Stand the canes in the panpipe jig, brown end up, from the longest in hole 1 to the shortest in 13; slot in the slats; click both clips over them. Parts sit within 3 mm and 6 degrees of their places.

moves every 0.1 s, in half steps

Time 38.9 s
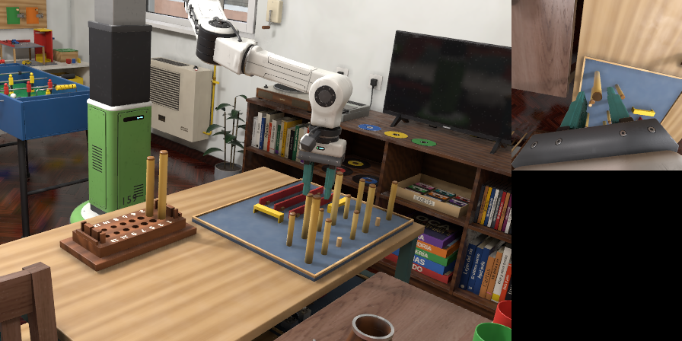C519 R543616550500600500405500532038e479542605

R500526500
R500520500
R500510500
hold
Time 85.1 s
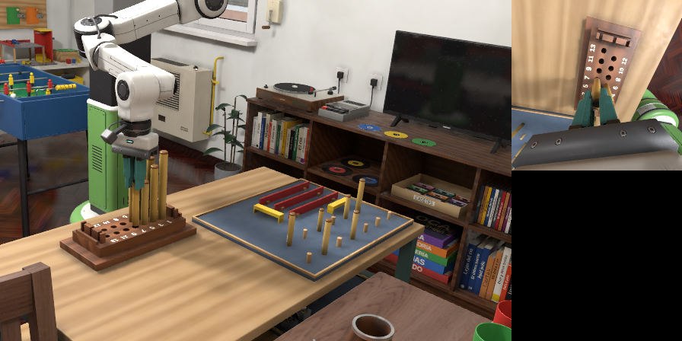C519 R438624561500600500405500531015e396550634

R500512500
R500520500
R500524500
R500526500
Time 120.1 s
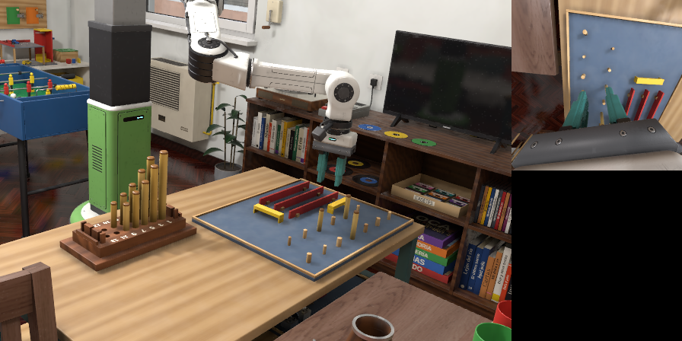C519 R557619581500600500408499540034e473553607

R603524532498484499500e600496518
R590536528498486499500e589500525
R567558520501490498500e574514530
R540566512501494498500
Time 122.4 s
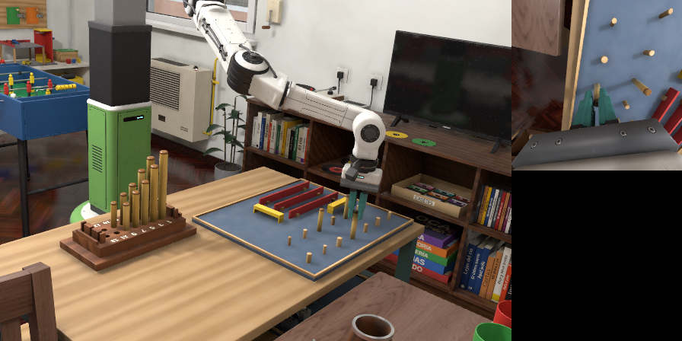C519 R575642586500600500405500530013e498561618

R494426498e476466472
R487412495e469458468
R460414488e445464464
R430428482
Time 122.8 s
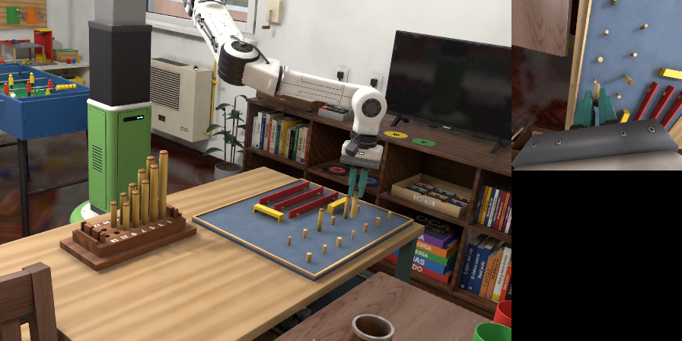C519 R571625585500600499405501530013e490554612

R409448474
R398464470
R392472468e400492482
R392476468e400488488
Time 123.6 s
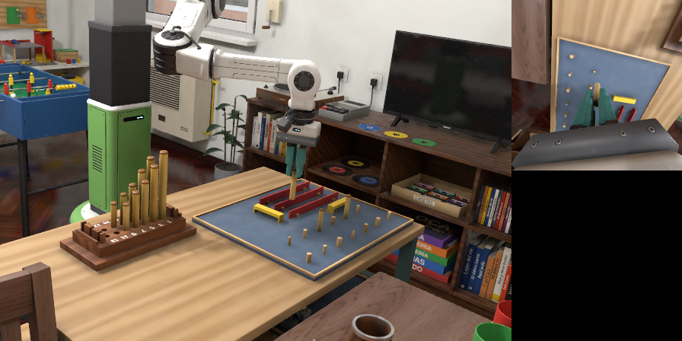C519 R529612572501600500405501530013e449550606

R394488463e419486512
R395490461
R395492461
R393494460
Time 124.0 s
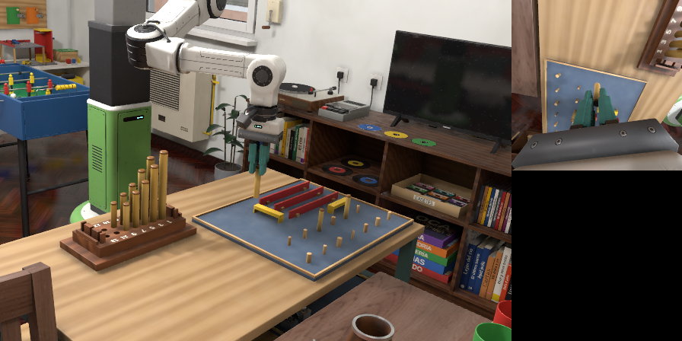C519 R509610565500600500405500530013e433548609

R394494458
R396496459e445486519
R396498459499502502500e449484518
R396498459e455490520
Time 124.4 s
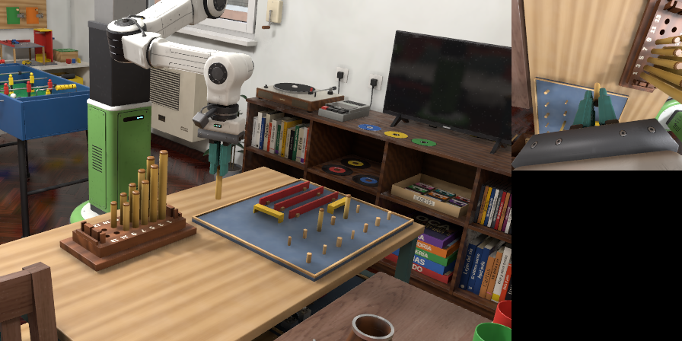C519 R484610555500600500405500531013e421546614

R394498458e459490519
R393500460e461490520
R393506466e463492521
R393510473
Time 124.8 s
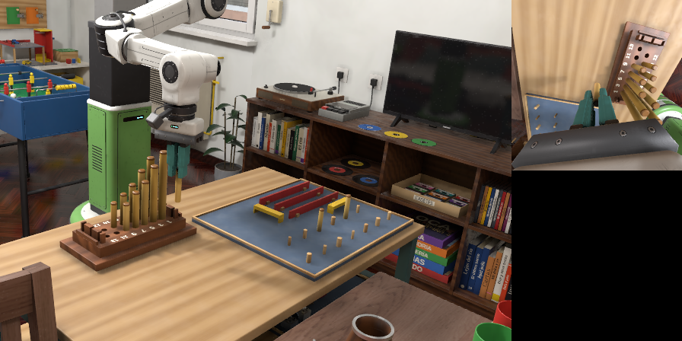C519 R461610547500600500405500531013e413544618

R392518481
R393530492
R401544510
R413554524e460524541
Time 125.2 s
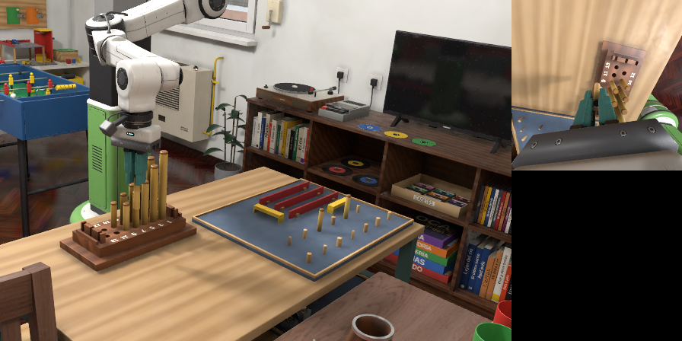C519 R439616545500600500405500531013e405547624

R434566532e466528541
R456570533
R479560522
R493542508
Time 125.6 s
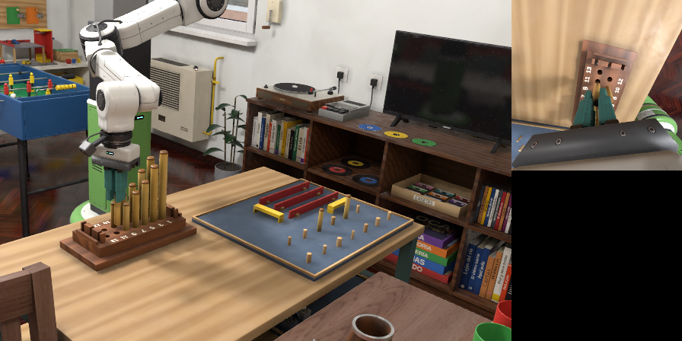C519 R429630551500600500405500531013e401553631

R498522499
hold
hold
hold
R502502501
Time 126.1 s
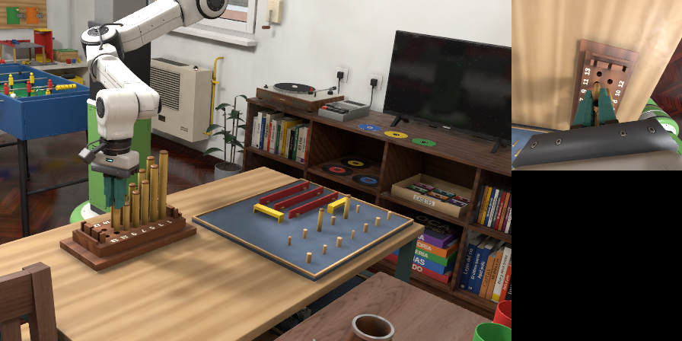C519 R429633551500600500405500531013e402555631

R502504501
R502508501
R500512500
R500518500
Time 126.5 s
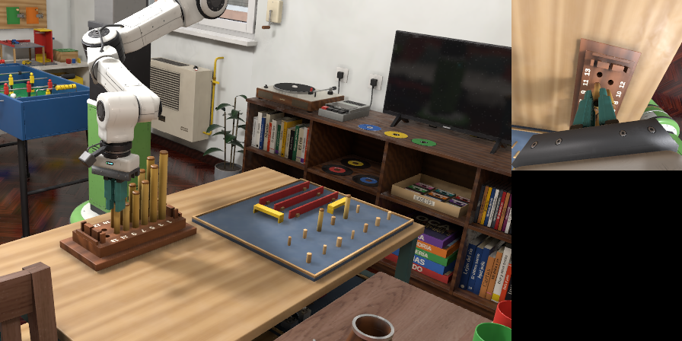C519 R429635551500600500405500531013e402556631

R500524500
R500528500
R500526500
R500516500
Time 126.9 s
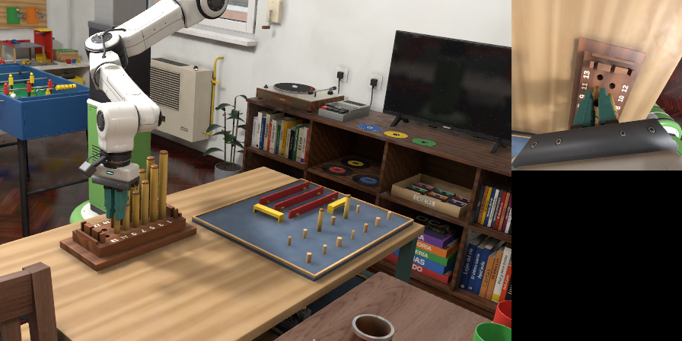C519 R429640551500600500405500531013e404559630

hold
hold
R500502500501500498510
R500502500501500498506
hold
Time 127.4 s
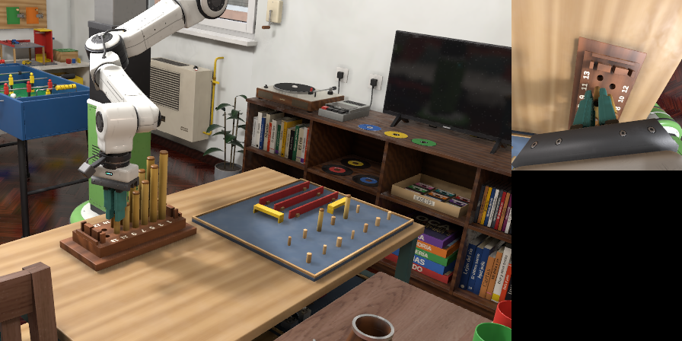C519 R429640551500600500405500531013e404559630

hold
hold
hold
R500486500
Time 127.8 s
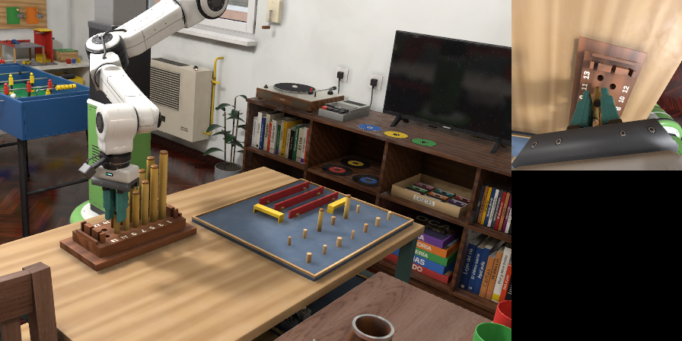C519 R429641551500600500405500531019e405559630

R500466500
R508442501500502500515e483470500
R523426500500504500500e485462495
R550424503500506500500e493466489
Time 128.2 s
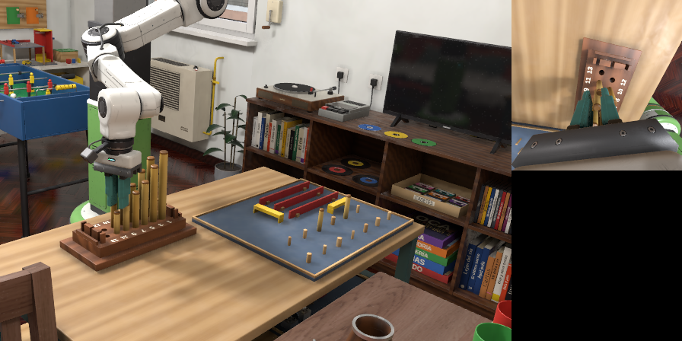C519 R430632551501600500405500532019e402554630

R578434507500512500500e506478483
R597448513500514500500e516486480
R603460520500516500500
R603468528502516501500
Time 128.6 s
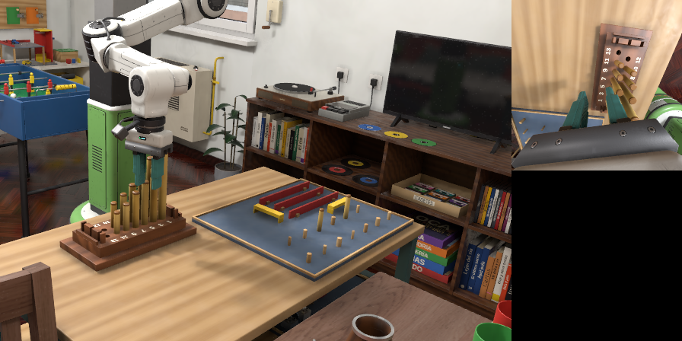C519 R447619553500600499408500540034e404550626

R604474535502516501500
R604480541500514500500
R601486544501514498500e530508481
R600492548501516498500
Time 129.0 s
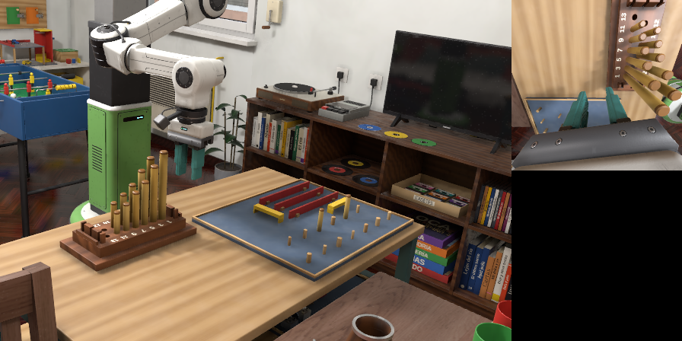C519 R472614562500600500414500551034e410552622

R600496552500516500500
R599498556500514500500
R597502556500514500500
R597502556500514500500e552518480
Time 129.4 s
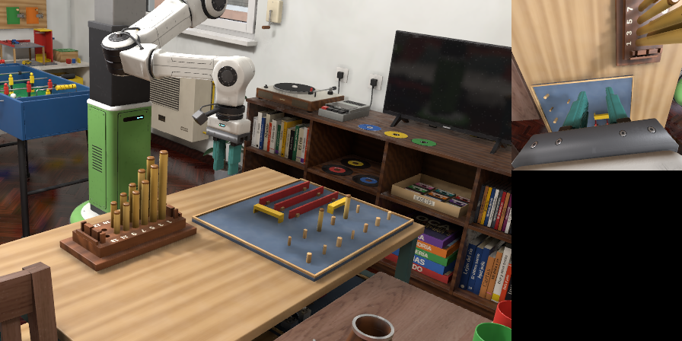C519 R493614573500600499420500561034e419556618

R598504558503514499500e556516480
R598504558501516498500
R596502557500516500500
R596502559500514500500
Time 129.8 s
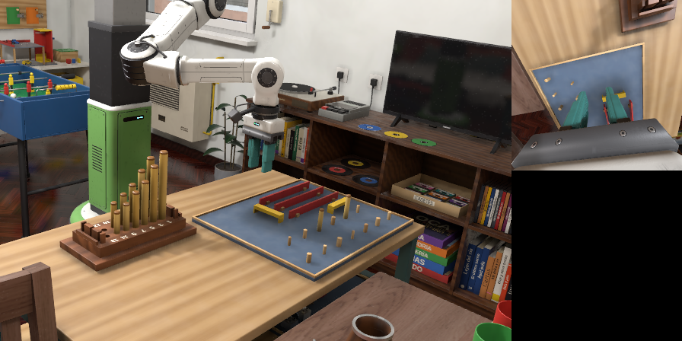C519 R513614585500600500428500569034e432560614

R596502557500514500500
R596504557500514500500
R598504558500514500500e584510490
R596506557500514500500e586508492
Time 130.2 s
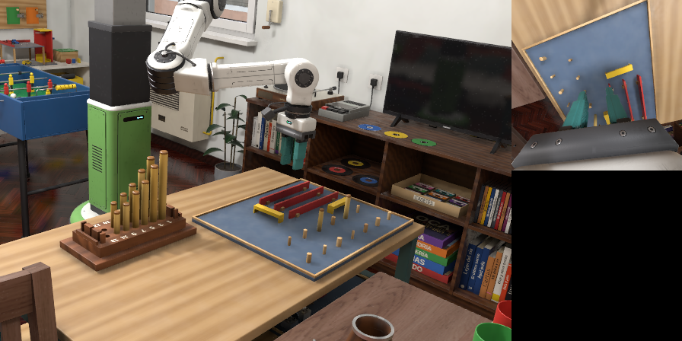C519 R534615598500600500435500576034e450564612

R596508557501514498500e587510499
R597512556501516498500
R597518556500516500500
R593528554500516500500
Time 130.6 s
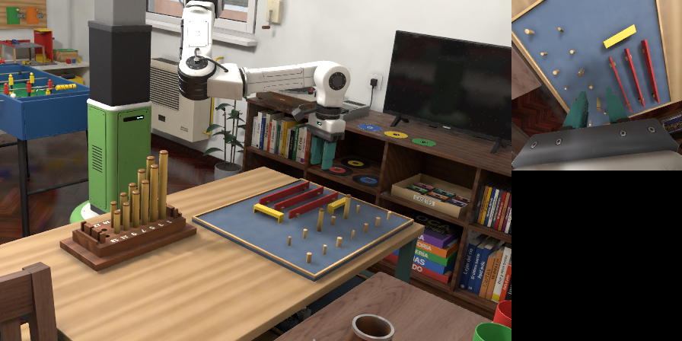C519 R554618609500600500444500583034e469566613

R590538551500516500500
R582550544501516498500
R568568535499514497500e564520529
R546570520498510499500
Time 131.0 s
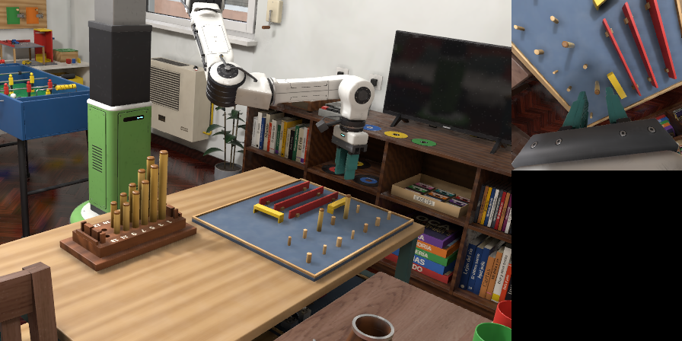C519 R572629619499600500454499589034e486570619

R521558507
R504536501
R498516499
hold
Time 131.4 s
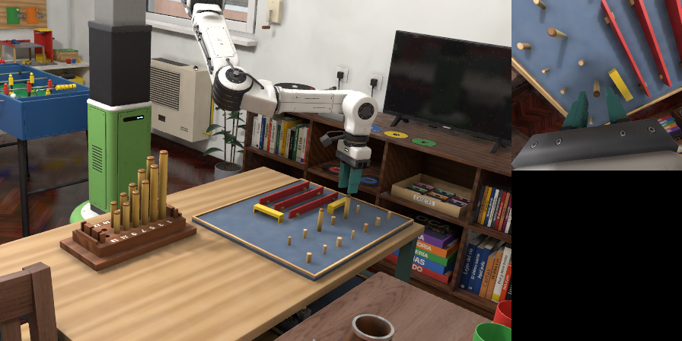C519 R574637620499600500456500590034e489573621

hold
hold
R500516500501502498500
R500532500501502498466
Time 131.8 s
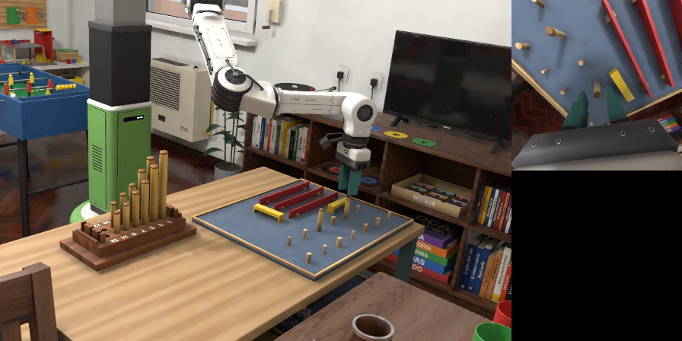C519 R574640620500600500457500590034e489574622

R500538500
R502530501
R500518500
hold
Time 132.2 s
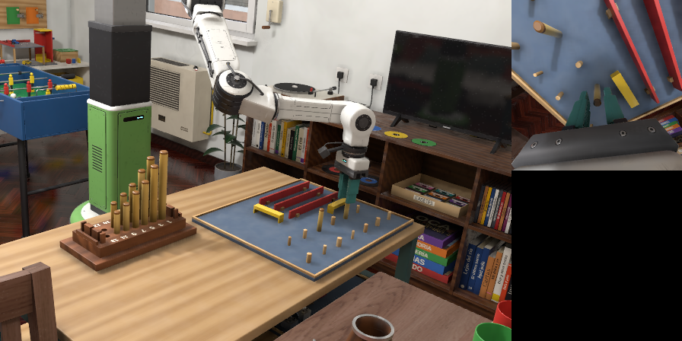C519 R575645620500600500457500590028e489576624

hold
hold
hold
hold
hold
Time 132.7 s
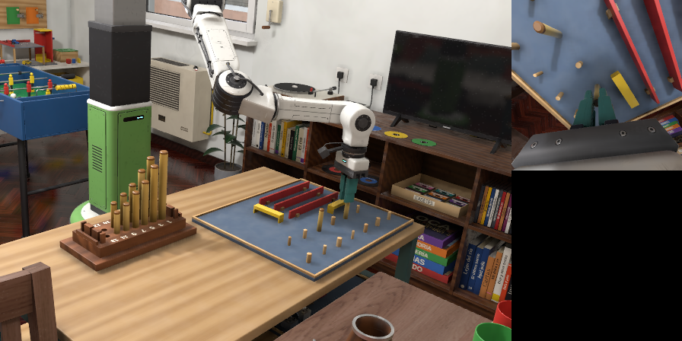C519 R575645620500600500457500590012e489576624

R500478500
R500454500
R495432496e491472478
R488420492e484468473
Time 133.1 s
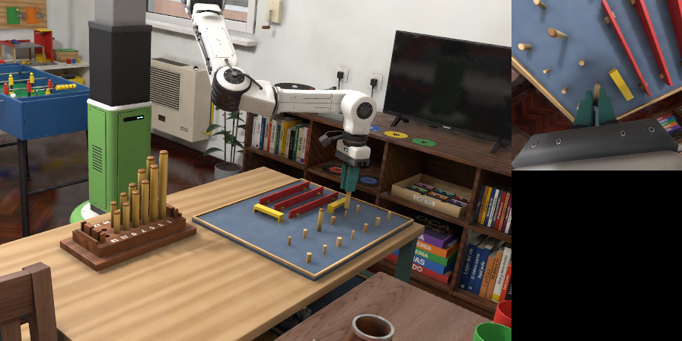C519 R574635619501600500457501590012e488573621

R463422478e462474470
R436432465e439482470
R416444455e421486472
R409454451e414488478
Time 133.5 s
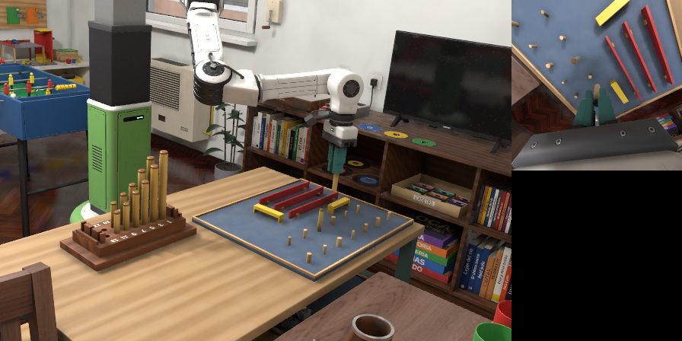C519 R560621612501600500457501590012e476569615

R404466449e410492485
R402472448e408492491
R399478449e408492495
R399482449e410488498
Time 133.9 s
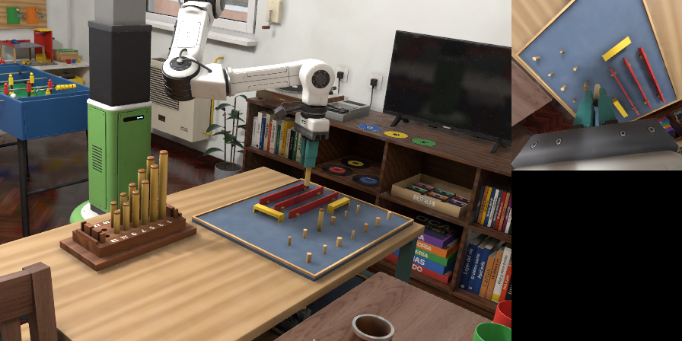C519 R539615601501600500457500590012e457567613

R399484449e405464492
R399486449e406458496
R397486451
R398488451
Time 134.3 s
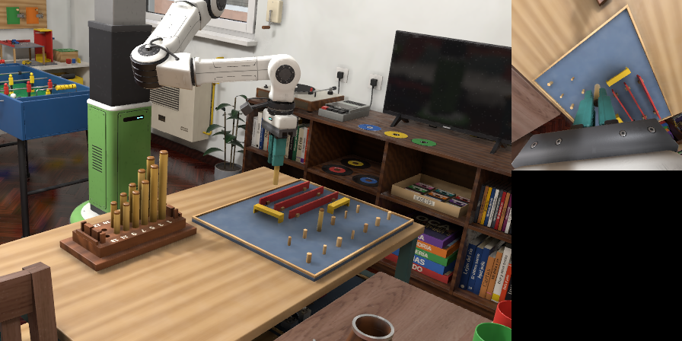C519 R518613590501600500457500590012e437561613

R399488449
R399486449
R399486449e431478522
R399488449e435474522
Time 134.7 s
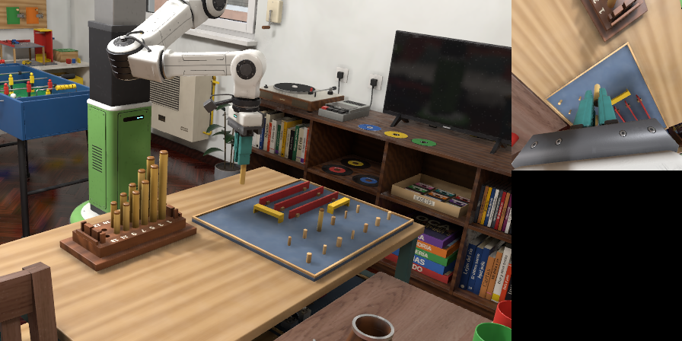C519 R497610580501600500457500590012e422558618

R399488449
R399486449
R399486449
R398486451
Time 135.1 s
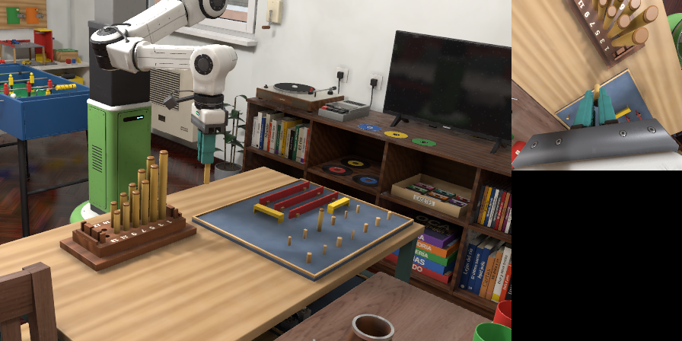C519 R478608570501600500457500590012e410554623

R398488451
R397488451e464474517
R397490451499500502500e469474515
R395494454e474478514
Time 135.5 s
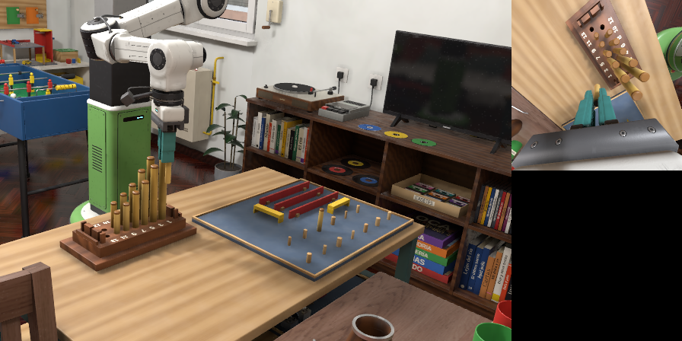C519 R453605559500600500457500590012e402549627

R396500459e478486515
R394504465e478486515
R397518474
R402534489
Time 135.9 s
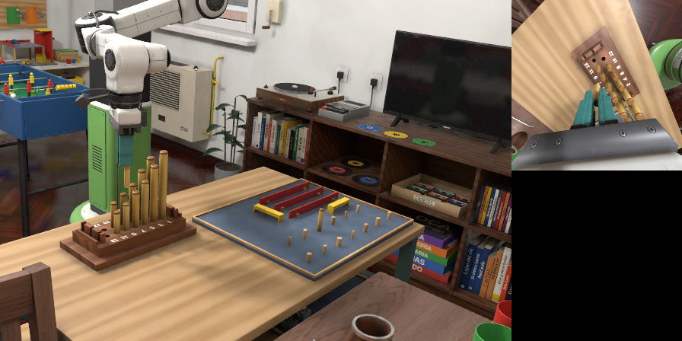C519 R431608552500600500457500590012e398546630

R422562504e489542532
R443584516e495554532
R467598516e505552523
R482594509e512544513
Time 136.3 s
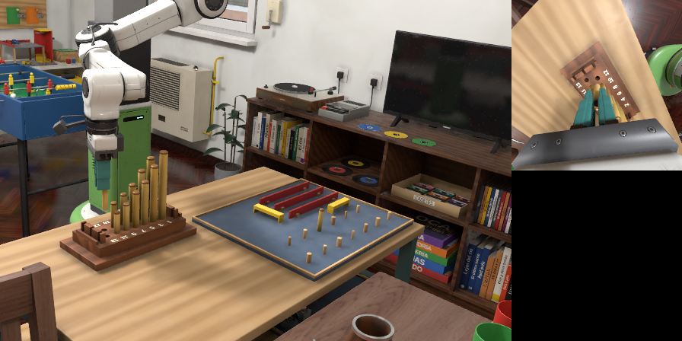C519 R420626554500600500457500590012e397555636

R495574502e515534505
R500548500e512520502
R500524500
hold
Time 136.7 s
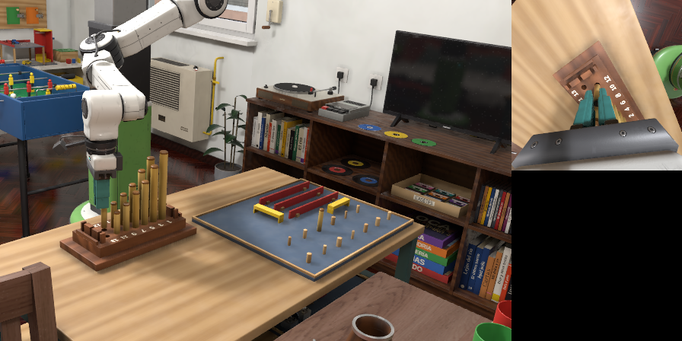C519 R420635555500600500457500590012e399561637

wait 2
R502500501
R502502501
R502508501
R500512500
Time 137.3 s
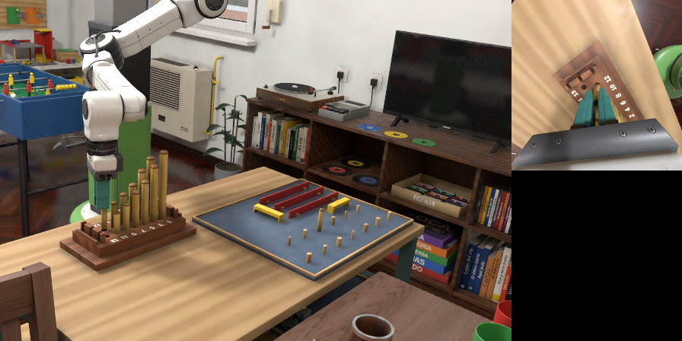C519 R420636555500600500457500590012e400561637

R500520500
R499524502
R499528502
R500526500498500499500
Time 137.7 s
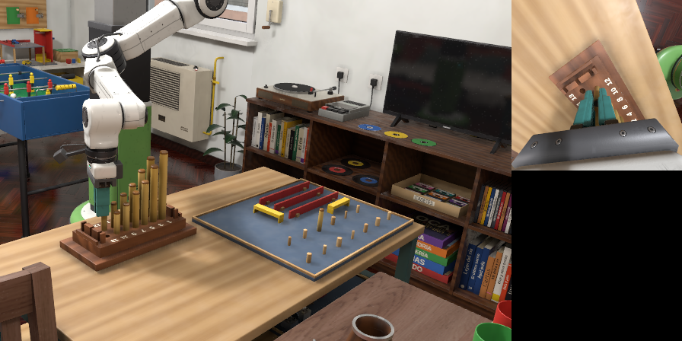C519 R420641555500600500457500590012e401563637

R500516500
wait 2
R500500500500500500510
R500500500500500500506
hold
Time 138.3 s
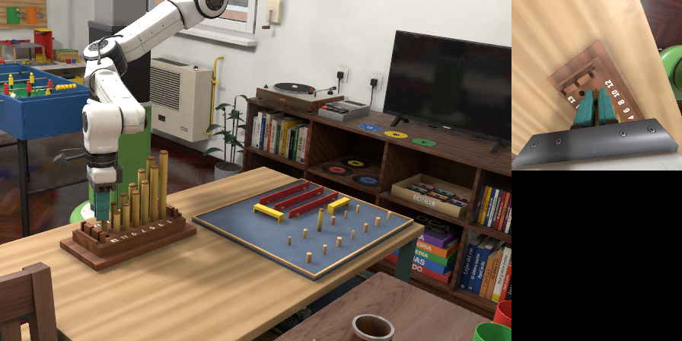C519 R420643555500600499457501590012e402564637

hold
hold
hold
R500488500
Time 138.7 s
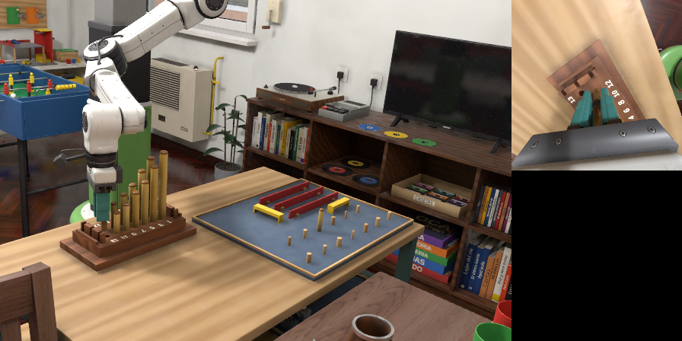C519 R420643555500600499457501590018e402564637

R500468500
R506444500500498500514
R520424498500496500500
R542416496500492500500e488460485
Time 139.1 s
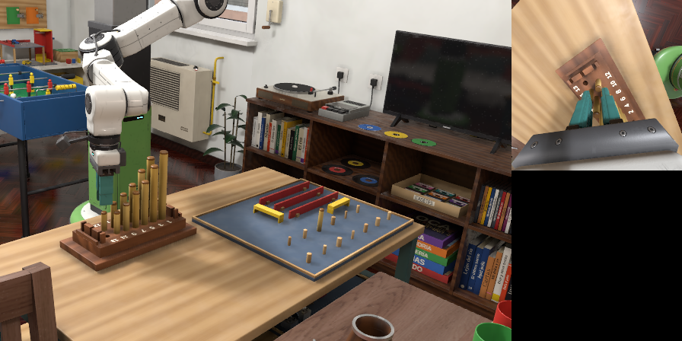C519 R422632555500600499455501589021e399561637

R565422496503486499500
R583434500503482499500
R594446506500482500500
R599456514500482500500
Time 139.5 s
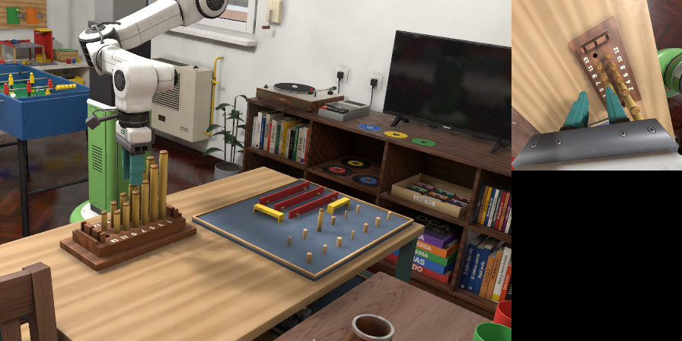C519 R441617555500600499444501583032e400554632

R601464519500482500500
R602472523500482500500e525490473
R603480528500482500500e530492470
R602488530502482501500e533500473
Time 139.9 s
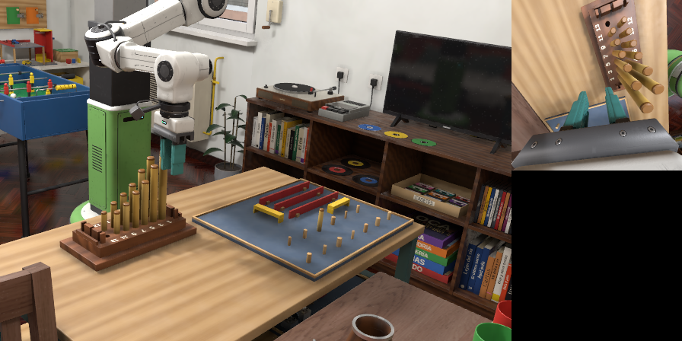C519 R462611560500600499434500575032e405553626

R604496535503482499500e540506472
R604500537501484498500e541508474
R601504538500484500500e545508474
R601506538500484500500
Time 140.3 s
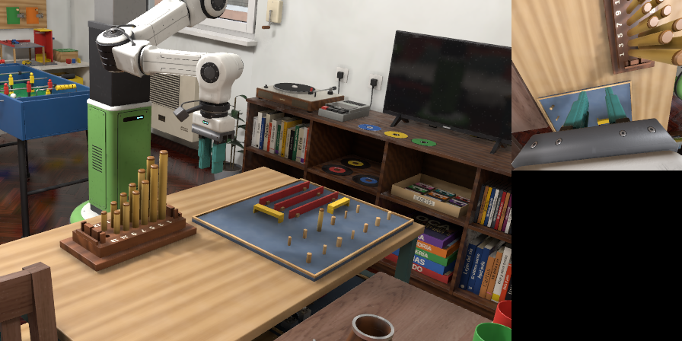C519 R481611567500600500426500567032e414554620

R603508539500484500500
R601510538500484500500
R600512540501482498500
R600514540501482498500
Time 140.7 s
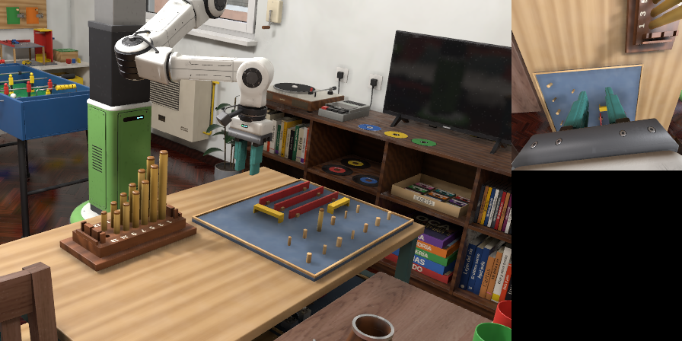C519 R503614575500600500418500558032e427557615

R601518538500484500500e570506476
R601520538500484500500e576504478
R599520539500484500500e578508483
R597522538500484500500e579510488
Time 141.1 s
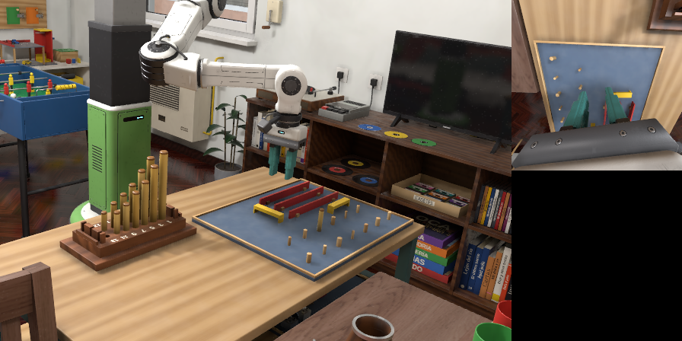C519 R524618583500600500412500547032e443558610

R599526539500484500500e582508491
R599528539499484497500
R597532538499484497500
R582548531500486500500
